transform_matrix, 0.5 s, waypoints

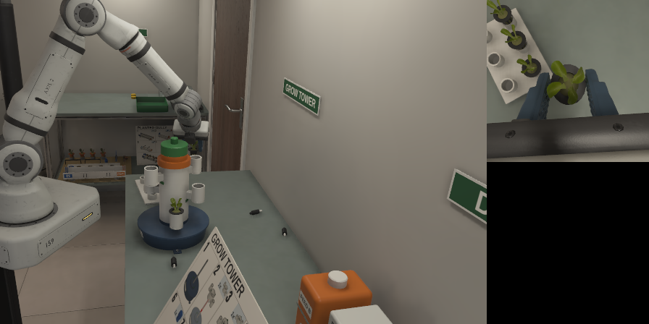R 352 461 1029, -15 57 -81, 97 26 1, 37. Base. Camera 899 -809 1509, -26 90 -36, 95 30 6
matrix: -0.215 0.966 -0.147 0.352 0.783 0.260 0.565 0.461 0.584 0.006 -0.812 1.029; gripper: 0.037
base: 0.000 0.000 0.000

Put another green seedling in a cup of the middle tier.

matrix: -0.544 0.755 -0.366 0.469 0.619 0.656 0.433 0.381 0.567 0.009 -0.824 1.056; gripper: 0.036
